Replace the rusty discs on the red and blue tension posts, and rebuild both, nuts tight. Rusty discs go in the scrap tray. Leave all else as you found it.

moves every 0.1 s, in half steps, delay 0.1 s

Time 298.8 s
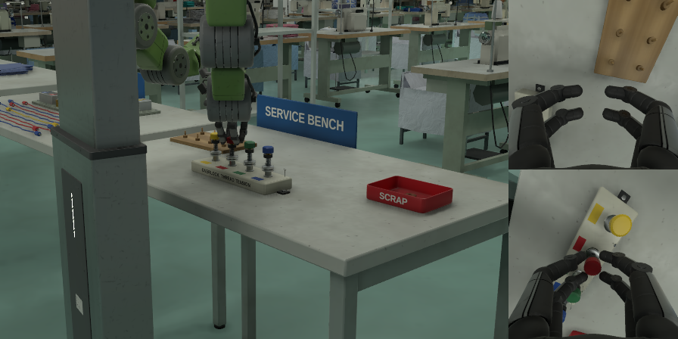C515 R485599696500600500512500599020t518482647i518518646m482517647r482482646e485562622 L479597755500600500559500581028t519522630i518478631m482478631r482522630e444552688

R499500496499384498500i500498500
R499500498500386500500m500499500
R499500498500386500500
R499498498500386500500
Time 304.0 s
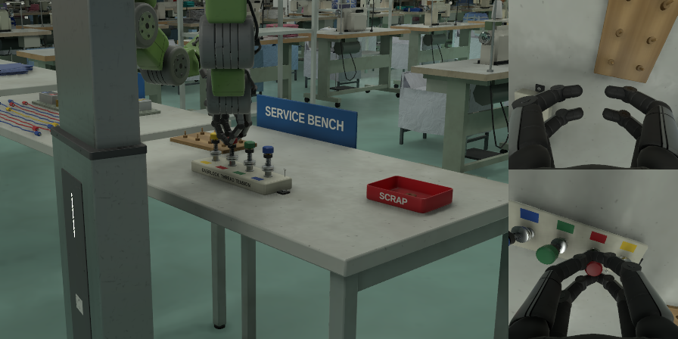C515 R485599696500600500421500561000t519495647i518505646m482506647r482500644e485558621 L479597755500600500559500581028t519522630i518478631m482478631r482522630e444552688

R499498498500614500500
R499496498500614500500t499531478i500464471m500457465r500534472
R499498496500616500500
R499498496500616500500i500465472r500533473
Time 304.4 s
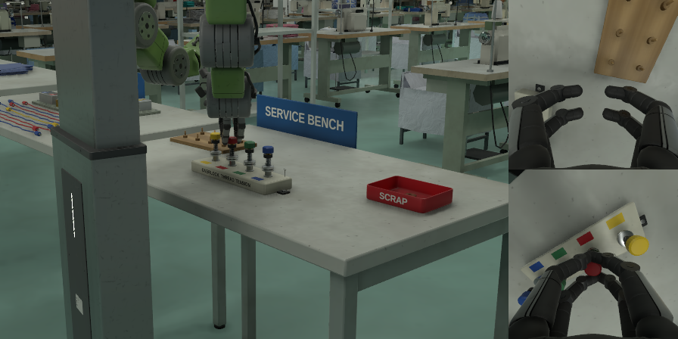C515 R485600696500600500490500600000t519495647i518501643m482508648r482501643e485560622 L479597755500600500559500581028t519522630i518478631m482478631r482522630e444552688

R499498496502616501500m500455465
R499498496502602501500
R499498496500574500500i500466473r500532474
R499502496498542501500m500453464
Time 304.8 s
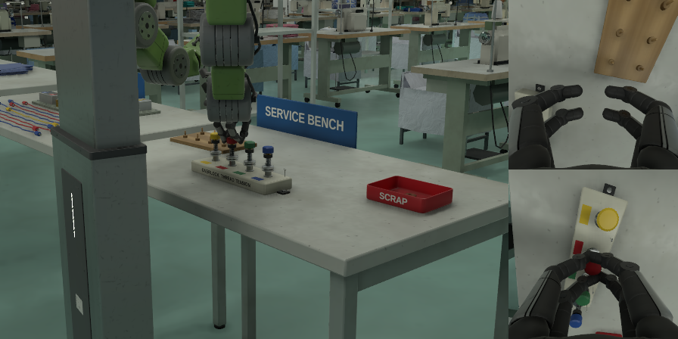C515 R485599696500600501564499577000t519493647i518500643m482510648r482503642e485562623 L479597755500600500559500581028t519522630i518478631m482478631r482522630e444552688

R498504494498518501500
hold
hold
R496502495t500532478i500467474m500454465r500531475
Rt500523485i500477484m500464476r500520485
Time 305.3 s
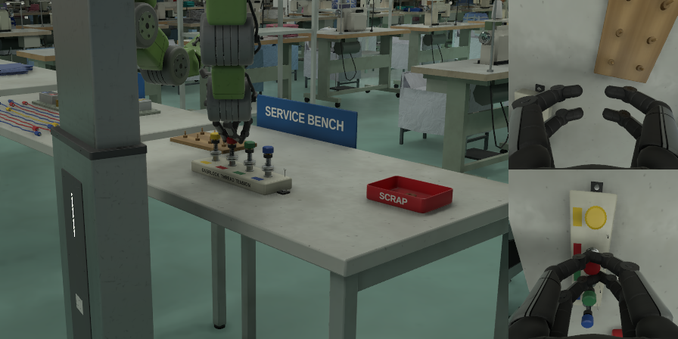C515 R485599696500600500570500571000t519494647i518499643m482510648r482503642e485562623 L479597755500600500559500581028t519522630i518478631m482478631r482522630e444552688

R496500495t499503496i500500498m500488492r500498499
R496496495t499489499i500517503m500506498r500480504
R496480495t499488500i500520504m500508499r500478505
R500462492t500495502i500513505m500499500r500483507
R521450479t500496501i500510502m500503500r500484504
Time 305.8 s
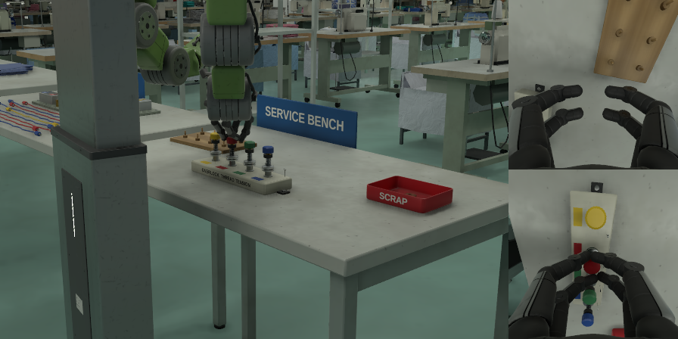C515 R485596696500600500570500571013t518484646i518513646m482515646r482488645e485560623 L479597755500600500559500581028t519522630i518478631m482478631r482522630e444552688

R546448464t500493500i500509500m500507500r500490500
R570458447t500487500i500513500m500514500r500488500
R586474436t500484500i500516500m500518500r500486499
R592486430t500484500i500516500m500517500r500485500
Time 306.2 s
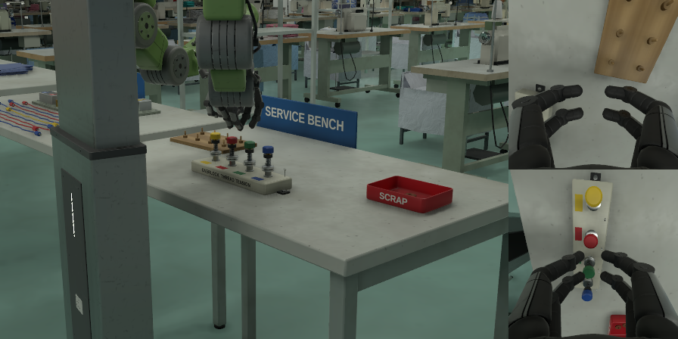C515 R493588689500600500570500571028t518478647i518522646m482521647r482477647e488553617 L479597755500600500559500581028t519522630i518478631m482478631r482522630e444552689

R591490432
R581490440r500494500
R567492450499500498500
R548494464
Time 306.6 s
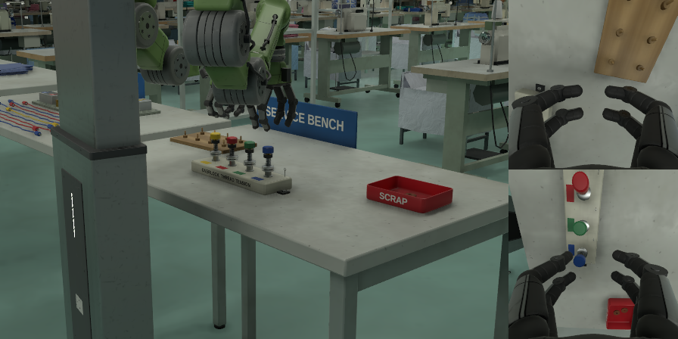C515 R511585676499600500570500571059t518462647i518537647m482537647r482463647e491551607 L479597755500600500559500581028t519522630i518478631m482478631r482522630e444552689

R531496477
R515498487
hold
hold
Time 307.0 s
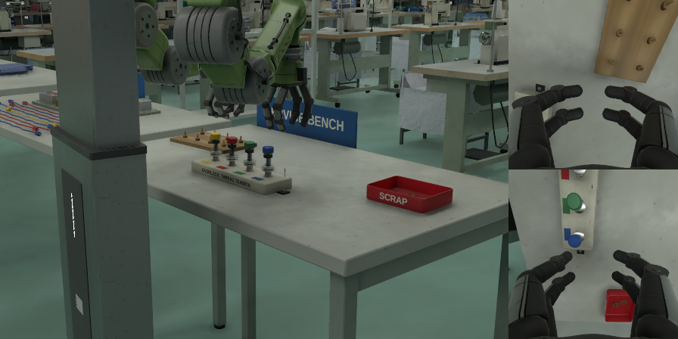C515 R519584670500600500570500571060t518462647i518538646m482538647r482462647e492550604 L479597755500600500559500581028t519522630i518478631m482478631r482522630e444552689

hold
hold
hold
hold
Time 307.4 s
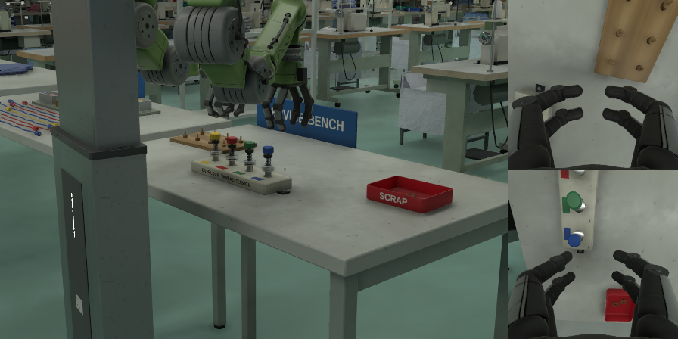C515 R519584670500600500570500571060t518462647i518538646m482538647r482462647e492550604 L479597755500600500559500581028t519522630i518478631m482478631r482522630e444552689

hold
hold
hold
hold
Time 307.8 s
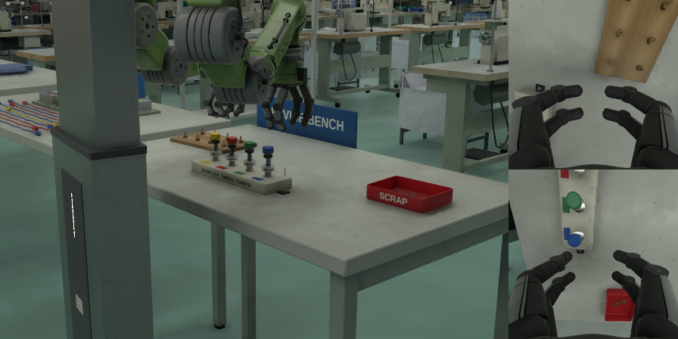C515 R519584670500600500570500571060t518462647i518538646m482538647r482462647e492550604 L479597755500600500559500581028t519522630i518478631m482478631r482522630e444552689

hold
hold
hold
hold
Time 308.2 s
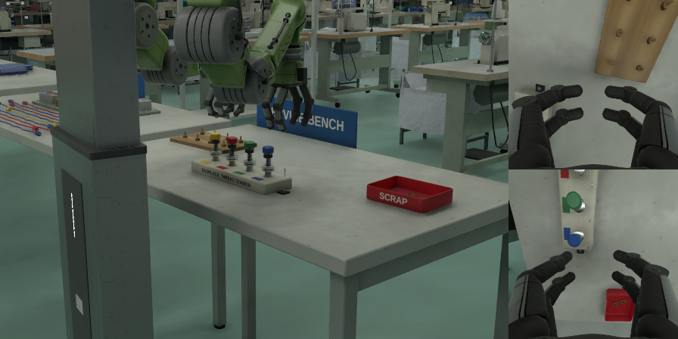C515 R519584670500600500570500571060t518462647i518538646m482538647r482462647e492550604 L479597755500600500559500581028t519522630i518478631m482478631r482522630e444552689

done
